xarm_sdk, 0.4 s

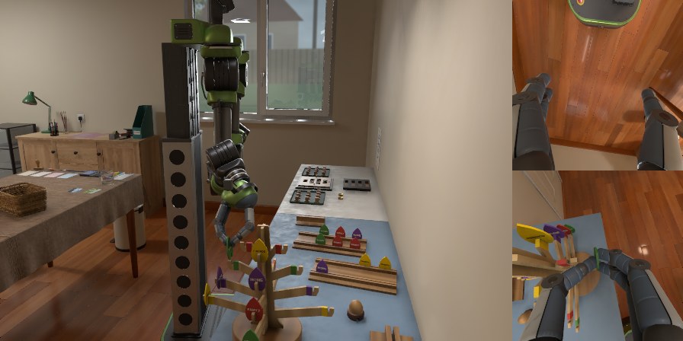R 168 -773 1023, -15 -62 -77, -97 26 -2, 0, tips 0 -7 143, 12 6 145, -12 6 146. L 16 421 887, 0 0 -100, -100 0 0, 126, tips 0 75 145, 12 -74 147, -12 -74 147. Base. Camera 273 -1616 1404, -5 97 -24, 100 5 0
right.set_servo_cartesian([168.1, -773.1, 1023.1, -178.8, -39.7, -105.8])
right.set_gripper_position(0)
right.move_thumb(0.0, -7.3, 143.3)
right.move_index(11.5, 5.9, 145.4)
right.move_middle(-11.5, 5.9, 145.6)
left.set_servo_cartesian([16.3, 421.4, 887.1, 179.9, 0.0, -90.0])
left.set_gripper_position(850)
left.move_thumb(0.0, 75.2, 145.4)
left.move_index(11.5, -74.1, 146.5)
left.move_middle(-11.5, -74.1, 146.5)
base.move(0.0, 0.0, 0.0)

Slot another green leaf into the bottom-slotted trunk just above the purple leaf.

right.set_servo_cartesian([171.4, -772.8, 1012.1, -180.7, -39.9, -105.4])
right.move_thumb(0.0, 19.7, 126.2)
right.move_index(11.5, -18.1, 131.4)
right.move_middle(-11.5, -20.0, 129.7)
left.set_servo_cartesian([16.4, 421.6, 887.0, 179.9, 0.0, -90.0])
